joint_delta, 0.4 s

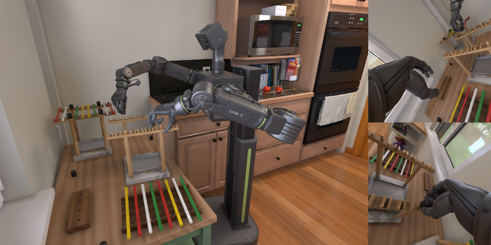R joints 113 26 -110 84 126 -49 -25, 558 -10 303, 1 0 -100, 31 95 0, 16, tips 13 24 104, 20 53 105, 5 52 106, -9 36 47, -18 35 43. L joints 113 112 -91 124 112 -55 -19, 391 392 350, 34 -19 -92, -81 44 -39, 37, tips 12 -15 104, 20 -64 106, 6 -64 105, -8 -34 56, -18 -32 50. Torso joints 699. Base. Camera 416 1066 614, -16 -92 -35, -98 17 -2

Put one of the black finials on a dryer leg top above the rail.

R481508493519478533503485t501512497i499493498m500493497r500499501l500500500 L500500500500500500500501t500501500i500500499r500500500l500500500 B500500500
